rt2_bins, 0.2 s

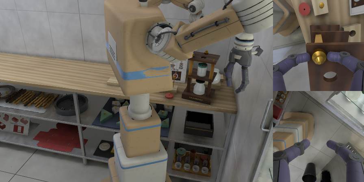R 265 -332 420, 0 0 -100, 3 -100 0, 33, tips 0 -25 146, 0 24 147. L 425 284 286, 1 0 -100, 66 75 0, 30, tips 0 23 130, 0 -23 131. Base. Camera -281 -981 838, 23 84 -49, 96 -26 0

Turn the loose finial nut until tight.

0 128 128 128 128 128 128 188 128 128 128 128 128 128 129 128 128 127 128 219 193 128 128 128 128 128 128 128 128 128
